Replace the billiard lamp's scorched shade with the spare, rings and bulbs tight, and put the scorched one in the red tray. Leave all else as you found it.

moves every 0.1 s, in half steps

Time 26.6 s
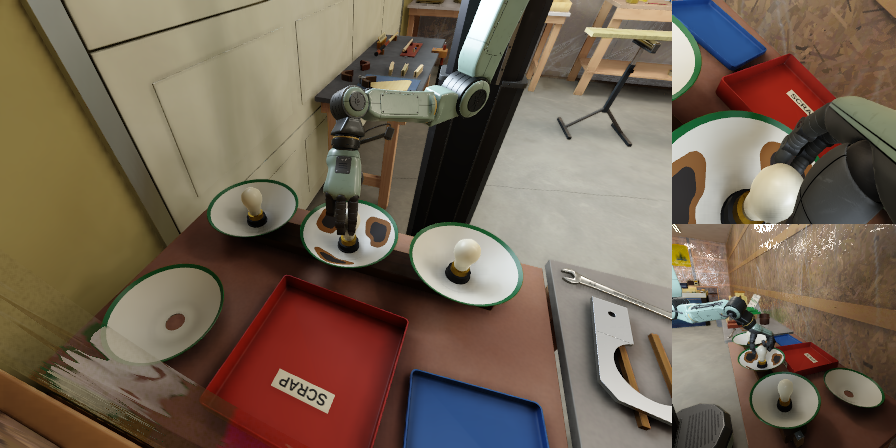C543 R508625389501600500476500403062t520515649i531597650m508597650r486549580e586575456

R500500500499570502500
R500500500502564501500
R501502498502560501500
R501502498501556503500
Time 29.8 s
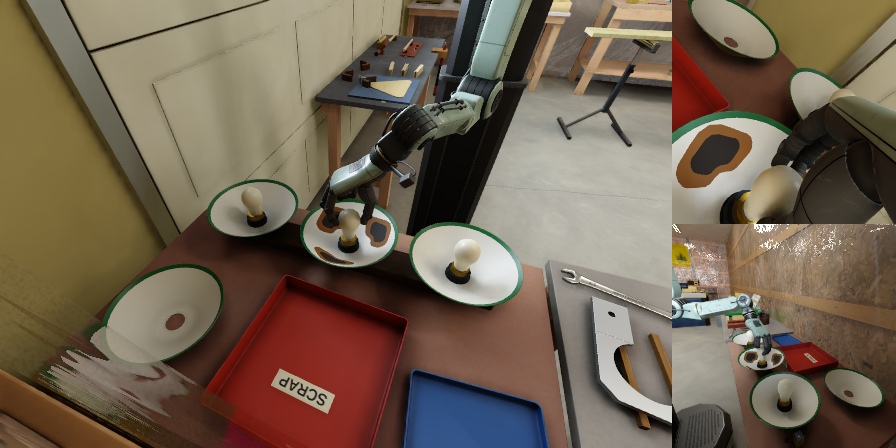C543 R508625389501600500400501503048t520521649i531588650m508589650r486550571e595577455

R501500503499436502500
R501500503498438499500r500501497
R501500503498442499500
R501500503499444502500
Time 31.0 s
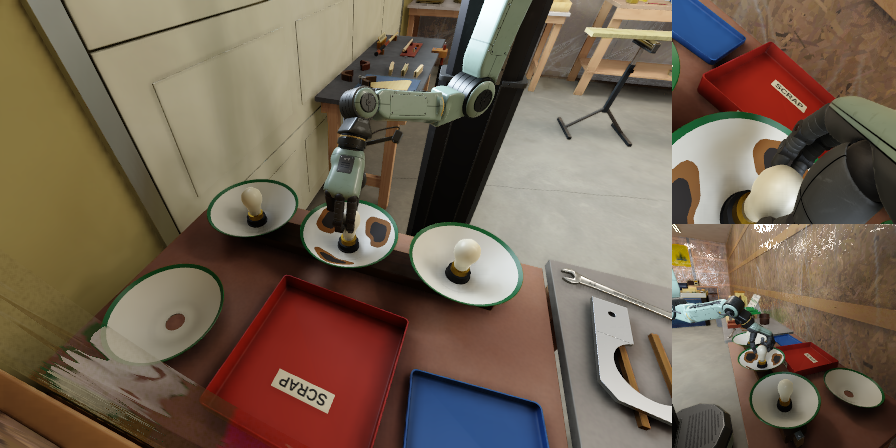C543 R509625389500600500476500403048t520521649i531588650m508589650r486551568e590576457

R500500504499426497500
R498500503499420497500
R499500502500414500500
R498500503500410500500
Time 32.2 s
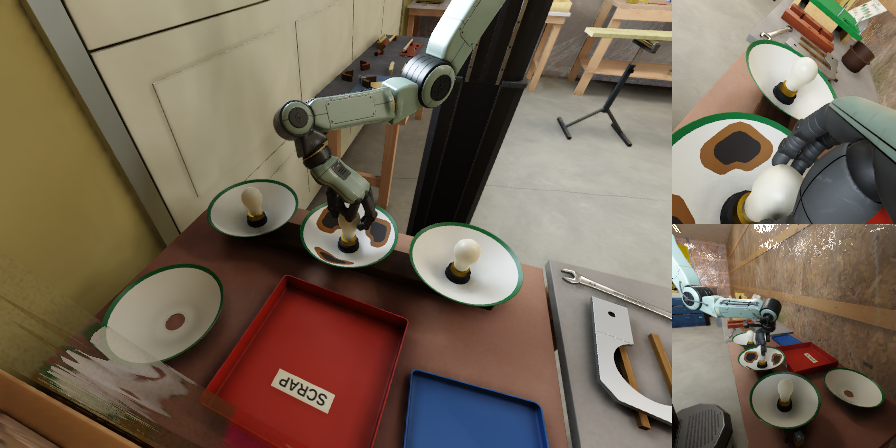C543 R508624389500600500589499454053t520519649i532591650m508592650r486551568e554561439

Rt500495500i499508500m500506500r500499504
R500500500500510500500t500497500i499506500r500499506
R500500500500536500500m500503500r500498508
R500500500500560500500r500499507
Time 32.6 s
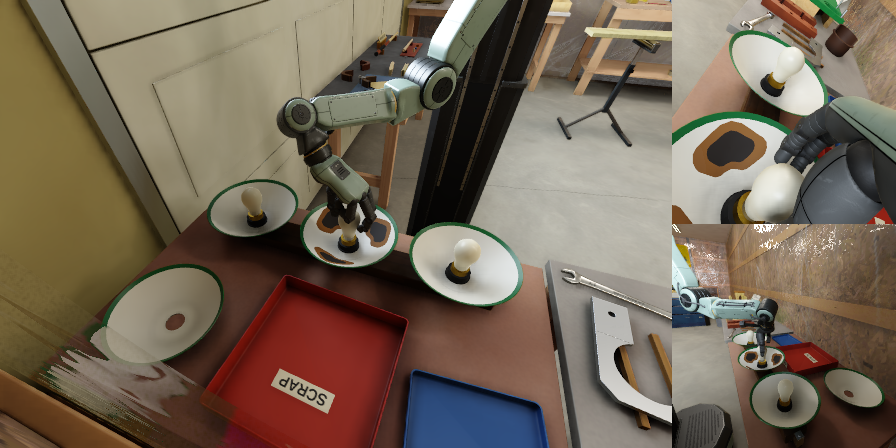C543 R508625389501600500578500438063t520515649i531597650m508597650r487549575e557563441

R502500501500578500500m500499500r500499505
R502500501500586500500r500500503
R502500501499590502500
R500500500499588502500
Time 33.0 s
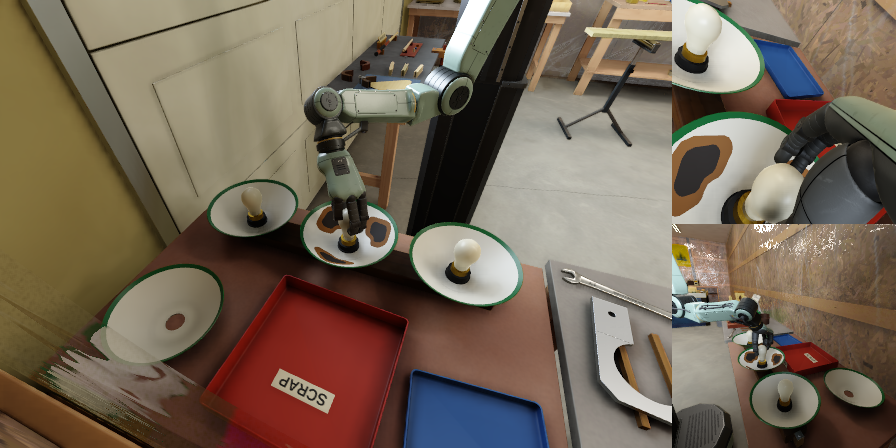C543 R508624390501600500524500403062t520515649i531597650m508596650r487548579e572572451

R500500500500584500500
R501500498499580502500
R501500498501576503500
R500500500501570503500
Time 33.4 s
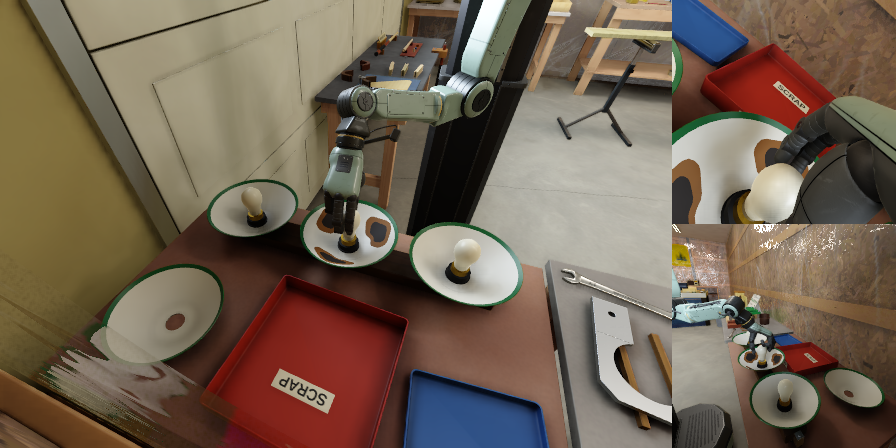C543 R508624389501600500465500406062t520515649i531597650m508596650r487548579e589576457

R500500500501564503500
R500500500502560501500
R500500500500558500500
R501500498499556502500
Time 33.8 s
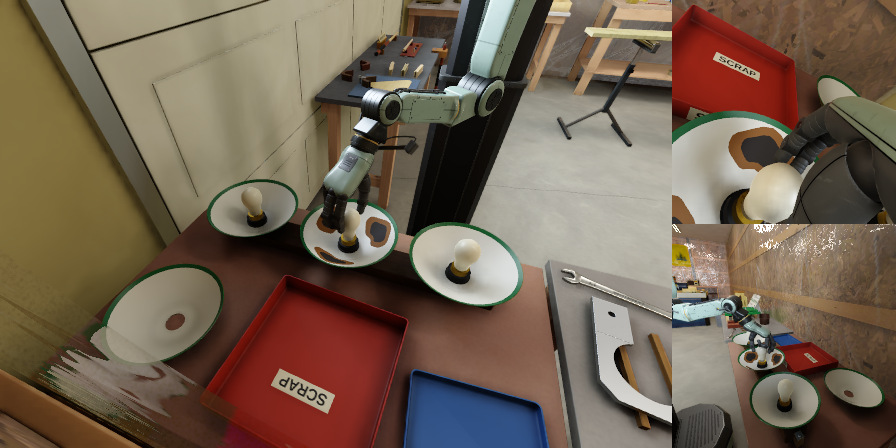C543 R508624390501600499426501432062t520515649i531597650m508596650r487548579e597577460

R501500498501554503500
R500500500502552501500
R500500500502552501500
R499500497500556500500
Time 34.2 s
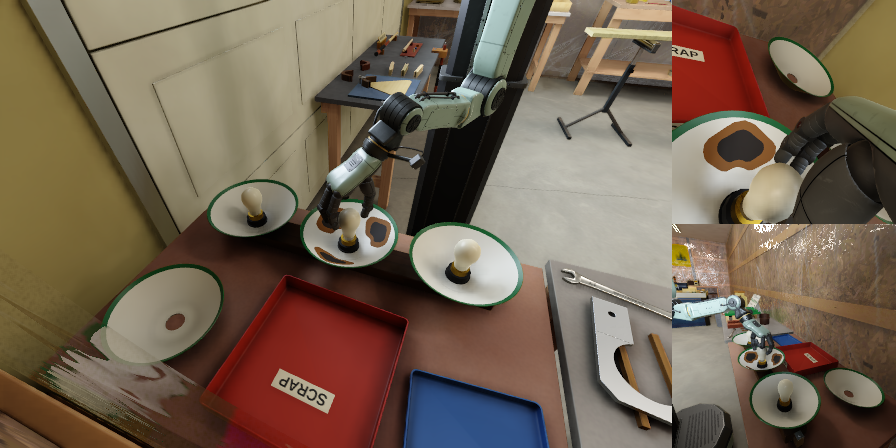C543 R508624390501600500405500468062t520515649i531597650m508596650r487548579e599577461

R501500498500558500500
R500500500500560500500
R500502500500564500500
R499500497503568499500
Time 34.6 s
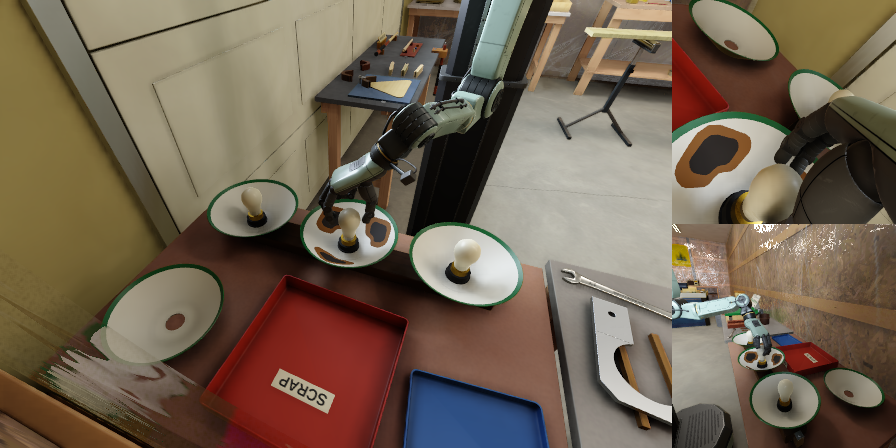C543 R508624390500600499401500515062t520515649i531597650m508596650r487548579e596577456

R501500498503574499500
R500500500501578498500
R500502500501582498500
R498500499501582498500t500503500i500497500m500497500
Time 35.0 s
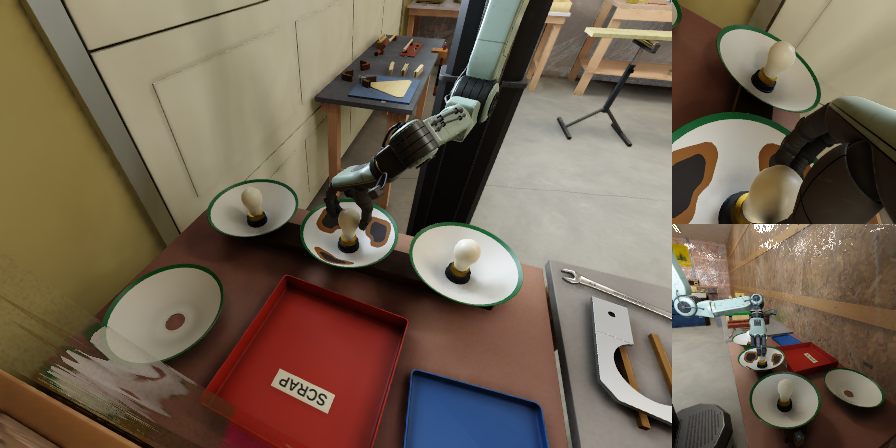C543 R508624390499600499428500569062t520515649i531597650m508596650r487548579e587574443

R499500497501574498500t500505500i500495500m500495500
R501500498502558497500i500495500m500494500
R502500501502532497500t500504500i500494500m500494500
Rt500499500i500494500m500494500
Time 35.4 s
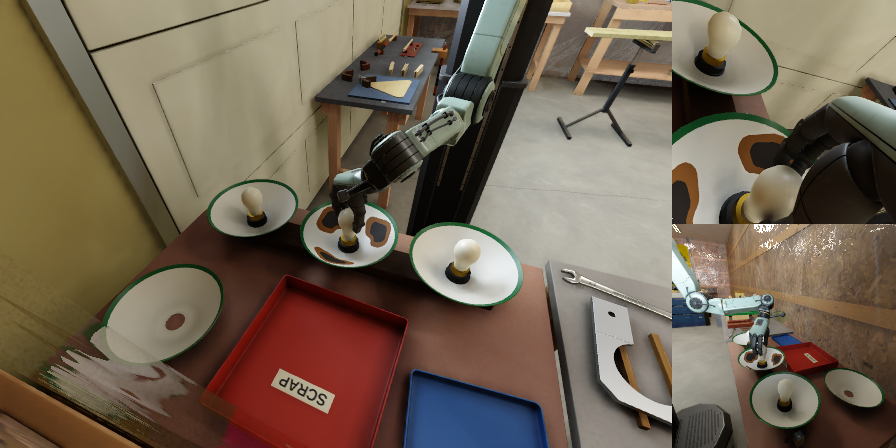C543 R508624389500600500456500590052t519519649i531590650m508590650r487548579e579569432

Ri500494500m500499500
Rt500502499i500498499m500499499
R501500498498492499500t500511499i499496499m500496499r500500499
R499500497498468499500t501519497i499492498m499491497r500500496
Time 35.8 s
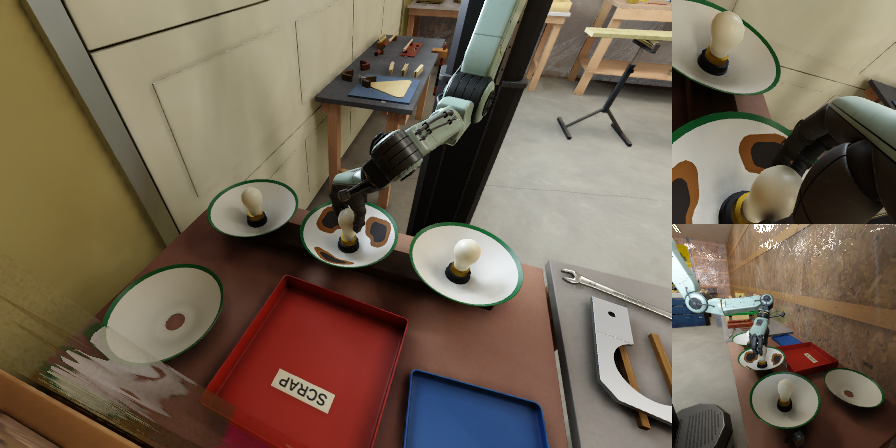C543 R508625389501600500451501587050t519519648i531589650m508589650r487548579e579569432

R500500500500444500500t501522497i499489498m499490497
R502498501499428502500m500490497r500500496
R502498501499420502500i499489498m500489497r500500497
R500498500499418502500r500500497
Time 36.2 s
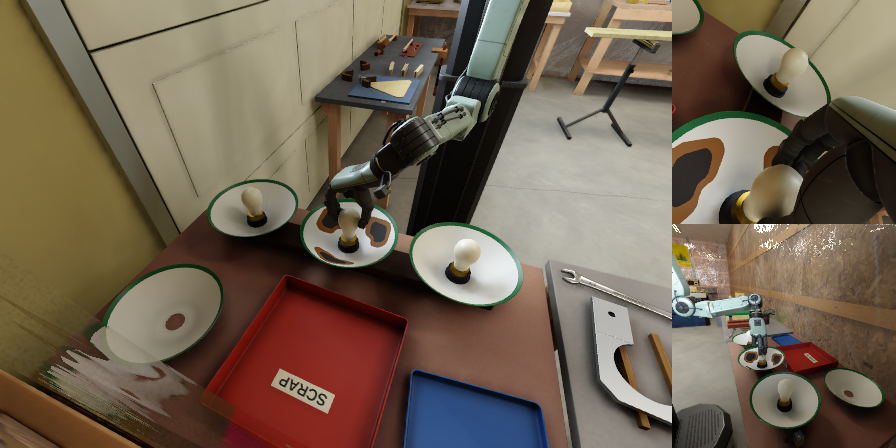C543 R508624389501600500412501548048t520521649i531588650m508588650r487548574e588574444

R500498500499420502500r500501497
R502498501499424502500
R502498501499430502500t501521496r500501497
R502498501497436501500
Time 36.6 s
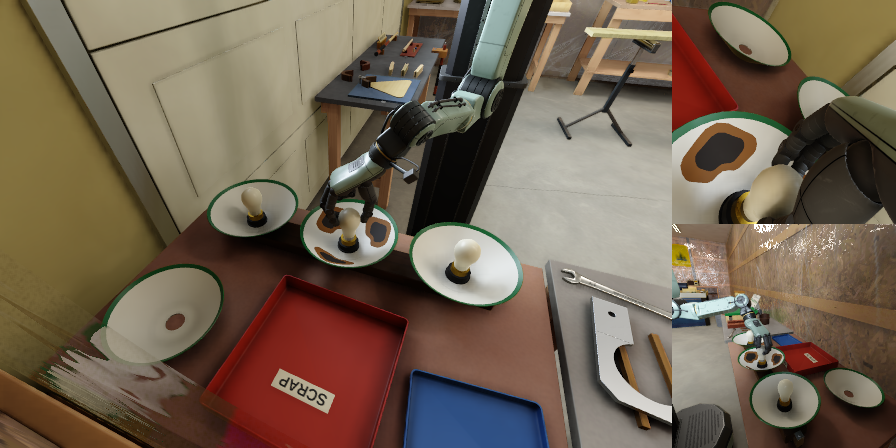C543 R508624389501600500400501493048t520521649i531588650m508588650r486550570e596577457

R501498503497440501500r500501497
R501498503499442502500
R502498501499444502500
R500498500498448499500t499520496i498488498r500501499
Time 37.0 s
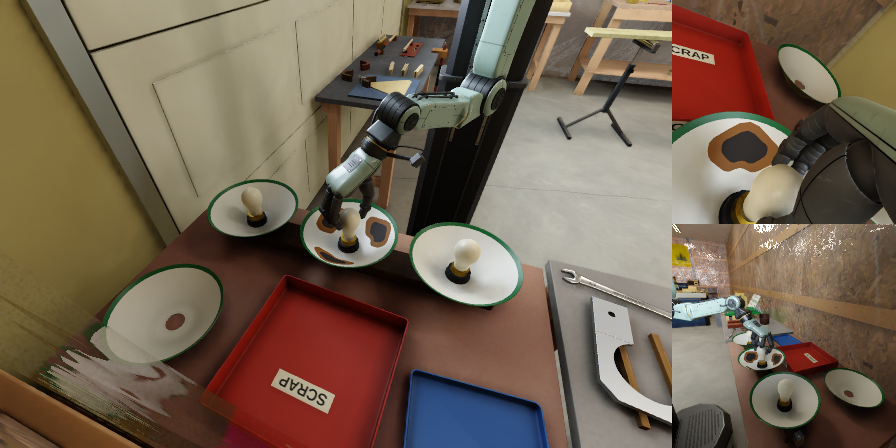C543 R508624389500600500413500452048t520521648i531588650m508588650r486550568e599577461

R499498502498448499500
R501498503497448501500
R501498503498446499500
R501498503500444500500
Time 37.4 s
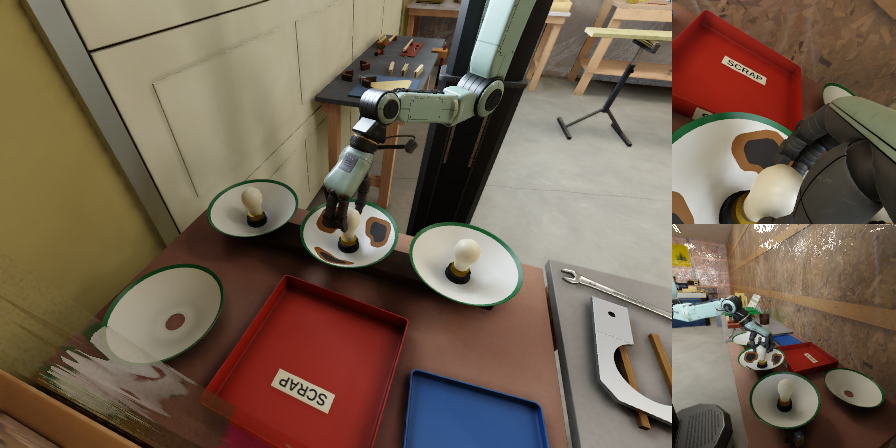C543 R508624389500600500439500421048t520521648i531589650m508588650r486551567e597577460

R501498503500440500500
R499498502498436499500
R499498502499432497500
R501498503499428497500
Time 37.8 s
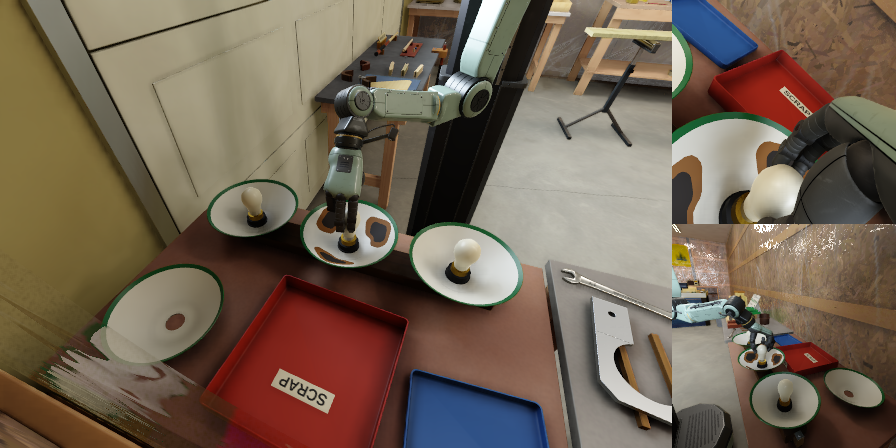C543 R508624389500600500485500401048t519521648i531589650m508588650r486551567e588576457

R499500502499422497500
R499498502500418500500
R499498502500414500500
R499496502499410497500
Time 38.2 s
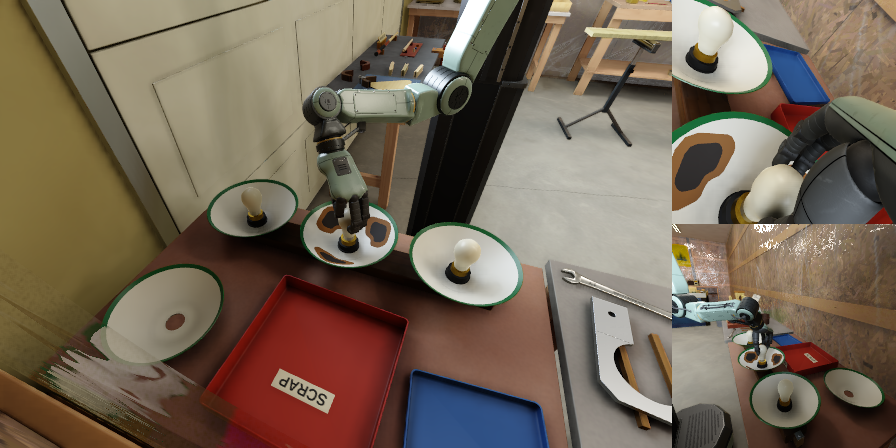C543 R508624389499600499547500412048t519521648i531588650m508588650r486551567e571571450

R499492502502412497500
R499490502501422498500
R499488502501440498500
R499488502501468498500
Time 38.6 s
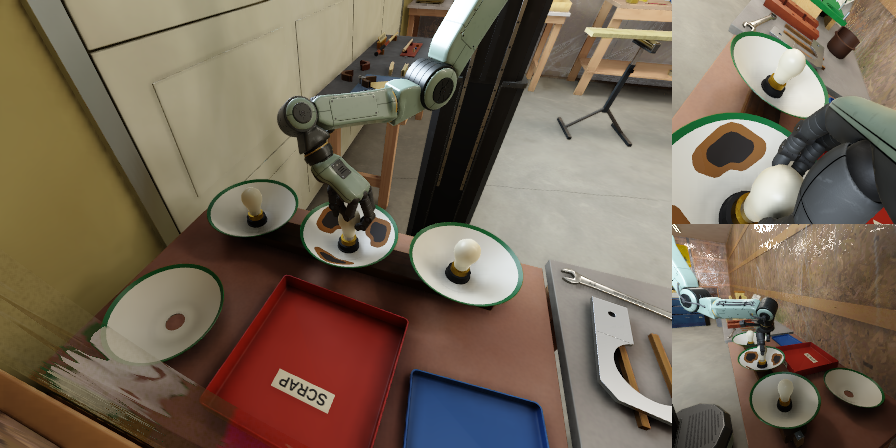C543 R508624389500600500584500446048t519521648i531589650m508589650r486551567e557564441

R499488502
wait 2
R499492502t500513498i499492498m500492498
R499496502t500503500i500498500m500498500
R499498502t500499500i500501500m500501500
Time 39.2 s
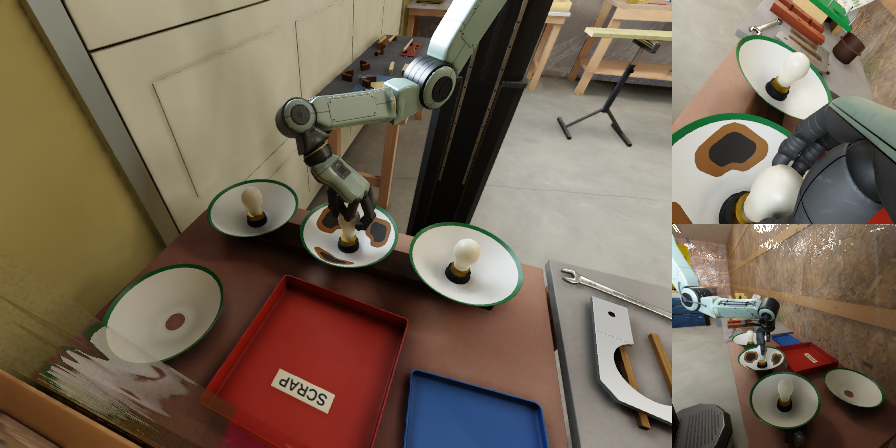C543 R508624389500600500585500448050t519520649i531590650m508590651r486551567e556563440

R499500502500504500500
R499500502500528500500t500499500i500501500m500501500
R500500500500554500500t500499500
R502500501500572500500t500496500i499503500m500503500
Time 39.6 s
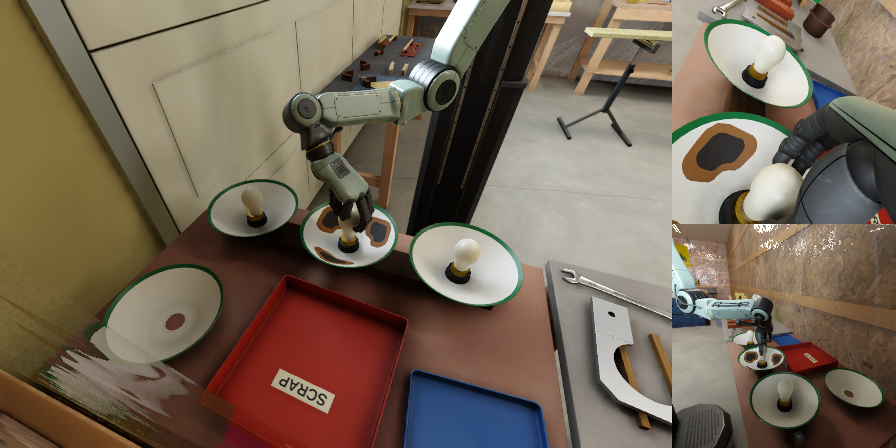C543 R508624389500600500567500426053t519519649i531592651m508591651r486551567e560566444

R502500501498582499500t500495500i499507499m500506499r500498504
R502502501498586499500t501497500i499507499r500497507
R502502501500586500500i500503499r500497508
R502502501500584500500r500499507
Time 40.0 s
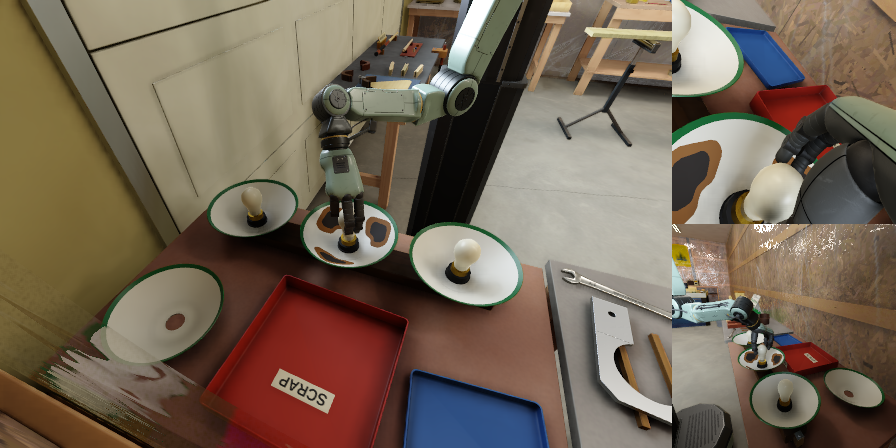C543 R508624389501600500508500400063t519515648i530598650m508597650r487548575e576573453

R503500499499580502500i501498500m501500500r500500505
R503500499501574503500
R502502501502568501500r500500502
R500502500500564500500
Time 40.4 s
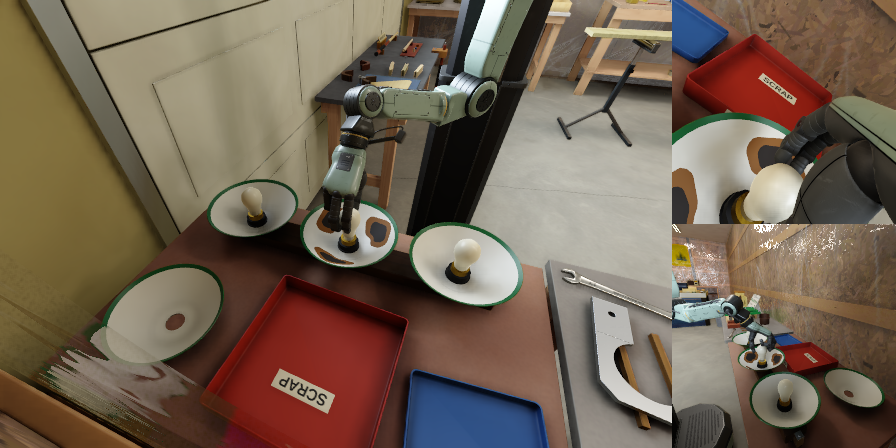C543 R508624389501600500454500411062t520515648i531596650m509597650r487548579e591576458

R501502498499560502500
R501502498501556503500
R502502501502554501500
R502500501502552501500
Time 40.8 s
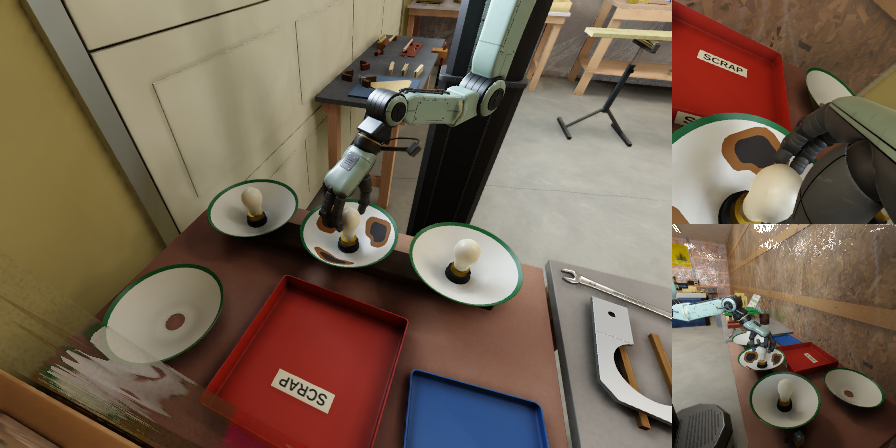C543 R508624390501600499421500439062t520515648i531596650m509597650r487548579e599577461

R501502498502552501500
R501500498500554500500
R500500500500554500500
R500500500500556500500
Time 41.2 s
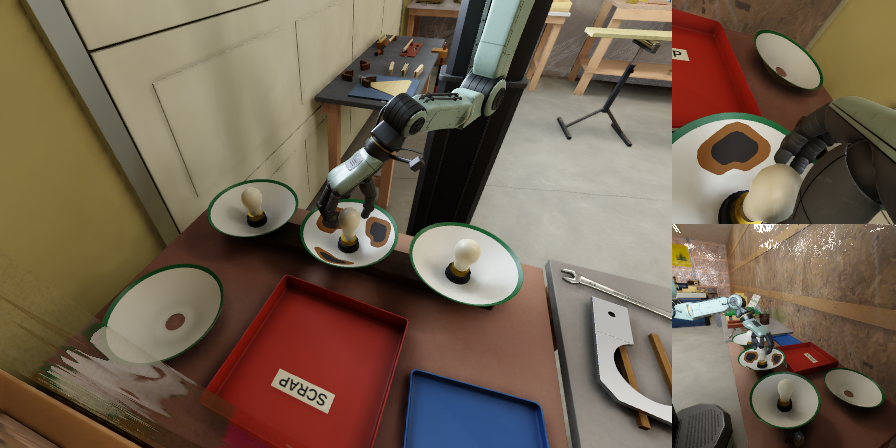C543 R508624390500600499403500477062t520515648i531596650m509597650r487548579e599577460

R500500500501560498500
R500502500501564498500
R499500497503568499500
R501500498503574499500
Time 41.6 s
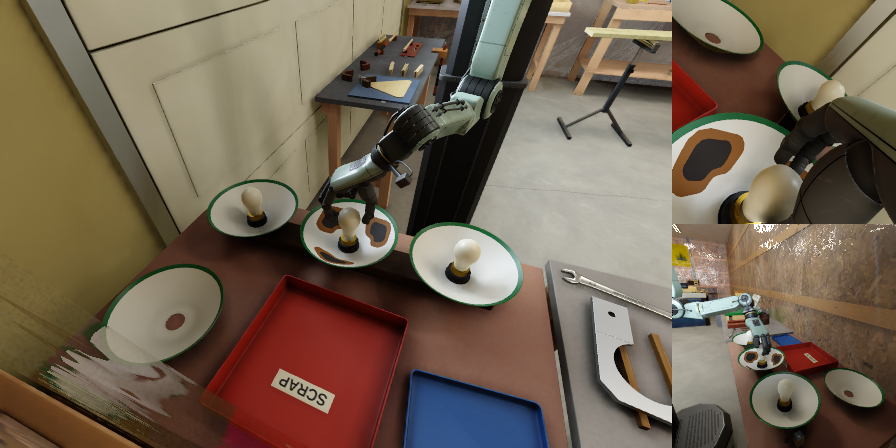C543 R508624389500600499404500527062t520515648i531596650m509597650r487548579e594576453

R501500498501578498500
R500502500501582498500
R500500500501582498500t500502500i500498500m500498500
R500500500501574498500t500505500i500495500m500495500
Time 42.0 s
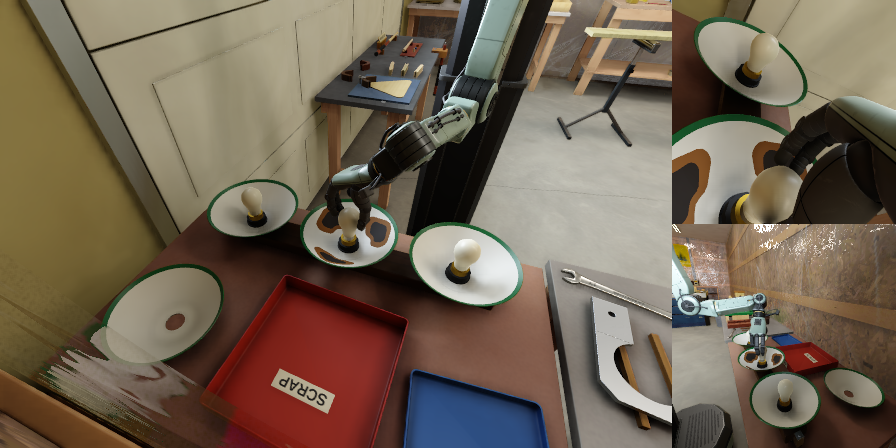C543 R508624389499600499437500578061t520516649i531595650m509596650r487548579e584573439

R501500498502562497500t500505500
R500500500502536497500t500505500i500495500m500495500
R500500500t500499500i500496500m500495500
Ri500496500m500495500
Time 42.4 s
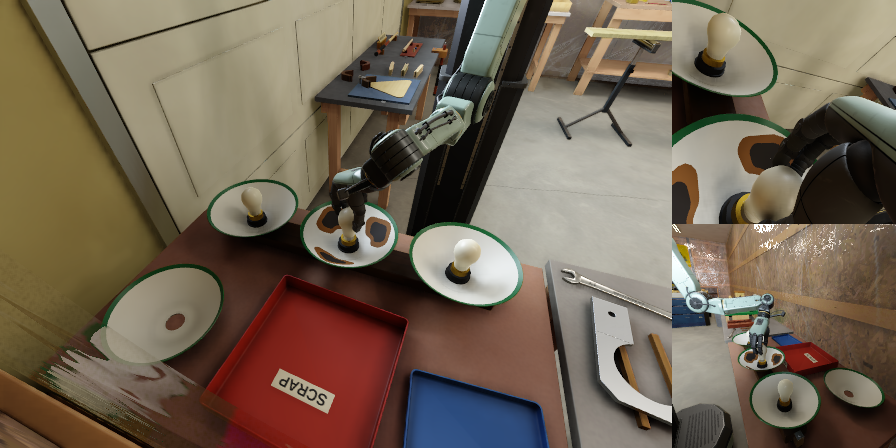C543 R508624389500600500456500590052t519518649i531590650m509590650r487548579e578569432

Ri499500500m499500500
R500500500498496499500t500508499i499498500m499498499r500500499
R501500498498474499500t501517498i499494499m500494498r500500497
R500502500500450500500t501522497i499491499m500491498r500500496
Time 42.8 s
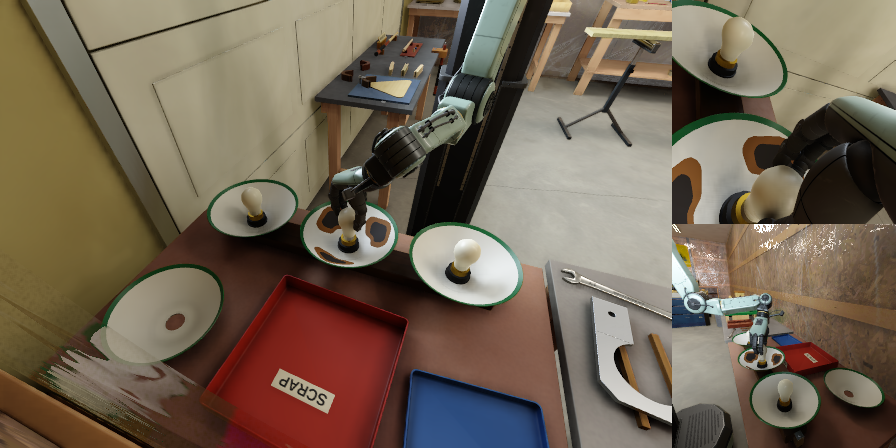C543 R508624389501600499444501583049t519521648i530589650m508589649r487548577e580570434

R502500501500430500500i499490499m500491498
R502500501499420502500t502520497i499489499m500489498r500500497
R501500503499420502500i499489498r500500497
R501500503499420502500r500500497
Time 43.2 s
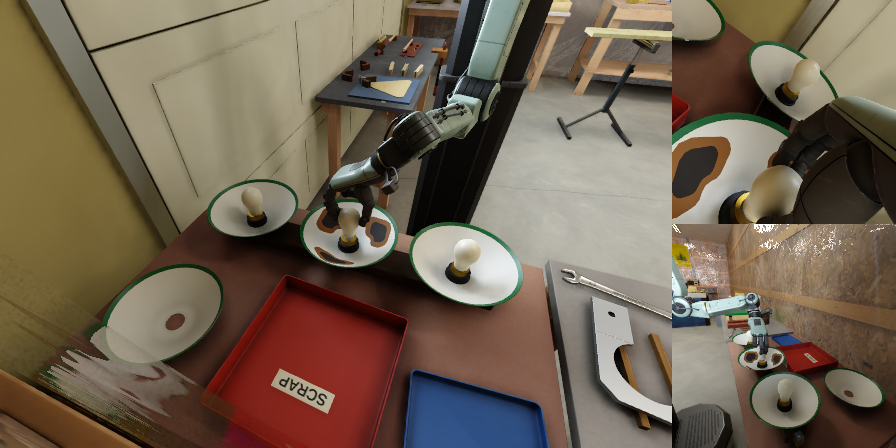C543 R508624389501600500407501537048t521521649i531588650m508588650r487548573e590575447

R502502501499424502500t500520496r500501497
R502500501499430502500m500491497r500501497
R502500501499434502500
R501500503499438502500r500501497
